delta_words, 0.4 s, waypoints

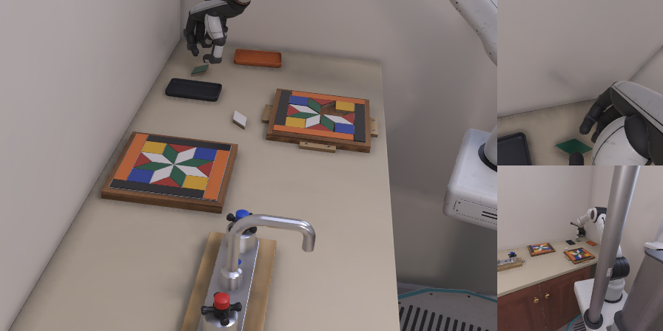R -72 729 1635, -10 99 -11, -58 3 81, 18, tips 24 37 154, 25 92 156, 9 61 106, -14 57 94, -30 55 84. Base. Camera 768, 4 54 84, 100 -7 0

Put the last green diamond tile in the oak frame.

R left 3 down 16 away 6 tipaway 6 tipright 6 close 3t500503500i500500501m500501500r500500500l500500501 B500500500
